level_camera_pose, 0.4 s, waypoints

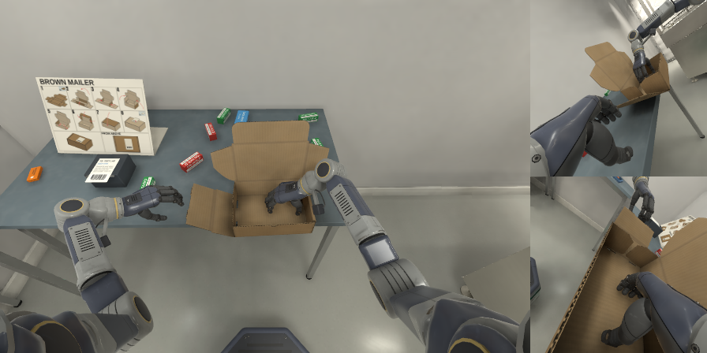R 65 674 412, -1 100 1, -99 -1 14, 77, tips 15 -1 124, 22 92 125, 5 90 124, -12 92 122, -28 94 107. L -296 617 381, 41 87 26, -74 48 -47, 58, tips 15 -10 124, 21 -83 125, 4 -83 126, -12 -84 122, -28 -86 110. Base. Head 0 50. Camera 690, 0 77 64, 100 0 0
R516669353499600501401499514077t500500500i500500500m500500500r500500500l500500500 L426654345541587526426548453058t500500500i500500500m500500500r500500500l500500500 B500500500 E500500

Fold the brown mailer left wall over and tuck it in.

R517672353499600500401499514073t499504501i499498501m499502501r500500499 L439652346540588526426547453057 E499499
